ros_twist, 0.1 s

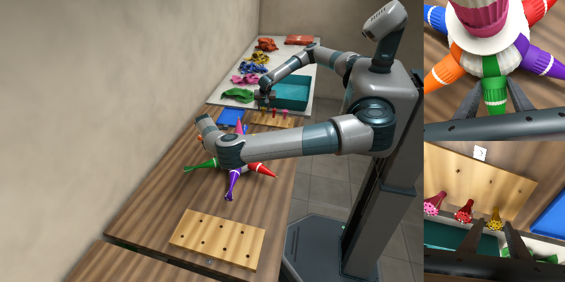R 524 -510 77, 8 -46 -88, 99 17 0, 48. L 630 75 67, -20 -15 -97, -63 78 1, 56. Base. Camera 285 1012 930, 31 -75 -59, -94 -34 -5

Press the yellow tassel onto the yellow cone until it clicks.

right_twist: {linear: {x: 0.000, y: 0.000, z: 0.000}, angular: {x: 0.00, y: 0.00, z: 0.00}}
right_gripper: {position: 0.048}
left_twist: {linear: {x: 0.000, y: 0.000, z: 0.000}, angular: {x: 0.00, y: 0.00, z: 0.00}}
left_gripper: {position: 0.049}
cmd_vel: {linear: {x: 0.000, y: 0.000}, angular: {z: 0.00}}
